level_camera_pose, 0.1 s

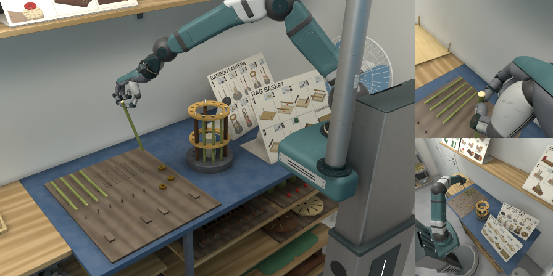R -272 568 1231, -20 94 -26, -83 -1 56, 0, tips 18 35 106, 19 55 108, 6 45 63. Base. Camera 1764, -1 48 88, 100 2 0
R432642558480594474417499556000t500500500i500500500m500500500 B500500500

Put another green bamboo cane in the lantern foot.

R437639562478594473420499561000t501507496i502493496m500499501
